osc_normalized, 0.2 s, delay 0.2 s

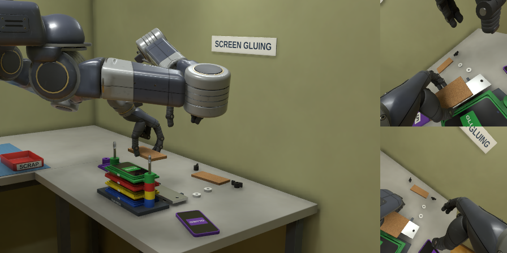R 474 -117 249, 0 1 -100, 100 1 0, 70, tips 15 4 125, 24 89 126, 7 89 125, -10 41 66, -21 40 59. L 443 19 139, 1 0 -100, -100 -1 -1, 52, tips 15 -12 125, 24 -79 125, 6 -79 125, -10 -42 58, -22 -40 53. Base. Camera -307 -1133 500, 61 77 -20, 79 -62 2

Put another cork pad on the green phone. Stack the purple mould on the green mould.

[0.086, 0.084, -0.072, -0.008, 0.005, -0.007, -0.47, 0.000, 0.000, 0.000, 0.000, 0.000, 0.000, 0.000, 0.000, 0.000, 0.000, 0.000, 0.000, 0.000, 0.000, 0.000, -0.151, -0.018, -0.025, 0.000, 0.000, 0.000, 0.23, 0.000, 0.000, 0.000, 0.000, 0.000, 0.000, 0.000, 0.000, 0.000, 0.000, 0.000, 0.000, 0.000, 0.000, 0.000, 0.000, 0.000, 0.000]
